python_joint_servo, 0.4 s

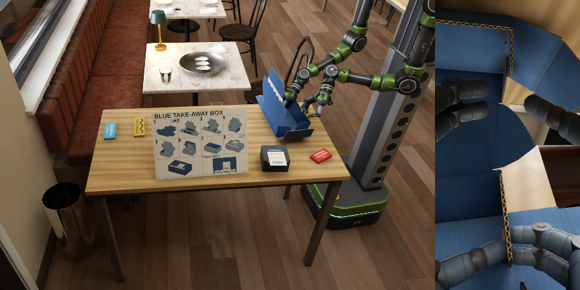R joints -12 -4 72 63 -27 39, 570 -111 37, 77 -11 -63, -9 -99 6, 0, tips 0 -7 127, 12 8 130, -12 8 130. L joints -32 -8 99 -51 -90 -46, 482 124 127, 55 2 -84, -1 100 1, 31, tips 0 24 128, 12 -24 130, -12 -24 130. Torso joints 778. Base. Camera 1266 1471 1173, -18 -74 -65, -98 21 3
right.servo_j([-0.205, -0.065, 1.259, 1.096, -0.479, 0.677])
right.gripper.move(0.000)
right.move_thumb(0.000, -0.007, 0.127)
right.move_index(0.012, 0.008, 0.130)
right.move_middle(-0.012, 0.008, 0.130)
left.servo_j([-0.550, -0.144, 1.735, -0.887, -1.571, -0.810])
left.gripper.move(0.031)
left.move_thumb(0.000, 0.024, 0.128)
left.move_index(0.012, -0.024, 0.130)
left.move_middle(-0.012, -0.024, 0.130)
torso.move(0.778)
base.move(0.000, 0.000, 0.000)

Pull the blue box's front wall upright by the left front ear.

right.servo_j([-0.204, -0.061, 1.247, 1.103, -0.478, 0.668])
right.move_thumb(0.000, 0.004, 0.121)
right.move_index(0.012, -0.002, 0.125)
right.move_middle(-0.012, -0.002, 0.123)
left.servo_j([-0.542, -0.060, 1.476, -0.927, -1.490, -0.672])
left.gripper.move(0.022)
left.move_thumb(0.000, 0.020, 0.129)
left.move_index(0.012, -0.019, 0.131)
left.move_middle(-0.012, -0.019, 0.130)
